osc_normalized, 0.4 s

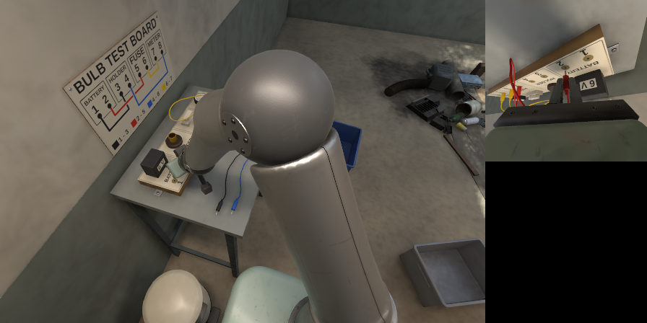R 353 493 893, 33 56 -76, -86 51 0, 11. Camera 1 172 1504, 55 18 -81, 31 -95 0

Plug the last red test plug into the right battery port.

[-0.004, -0.002, -0.060, 0.004, -0.012, -0.001, 0.99]
